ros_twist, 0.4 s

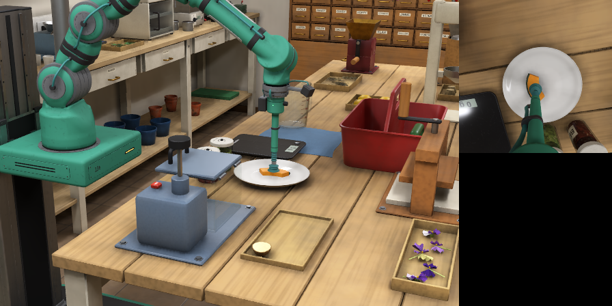R 646 90 17, 0 0 -100, 0 -100 0, 40. Camera 1154 -1427 612, -37 87 -32, 92 39 0

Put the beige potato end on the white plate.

twist: {linear: {x: 0.004, y: -0.013, z: 0.049}, angular: {x: 0.00, y: 0.00, z: 0.00}}
gripper: {position: 0.040}
